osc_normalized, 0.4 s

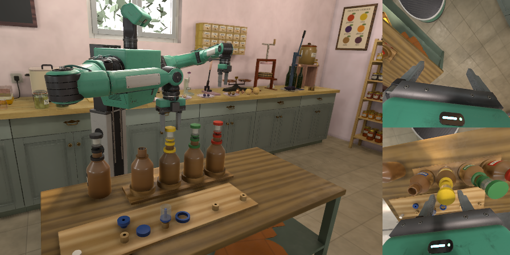R 461 -285 269, 0 0 -100, 56 83 0, 57. L 463 384 381, 0 0 -100, 0 100 0, 110. Base. Camera 929 -1141 578, -38 87 -30, 91 41 4

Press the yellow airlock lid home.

[-0.004, -0.001, 0.126, 0.000, 0.000, 0.000, -0.04, 0.000, 0.000, 0.000, 0.000, 0.000, 0.000, -1.00, 0.000, 0.000, 0.000]
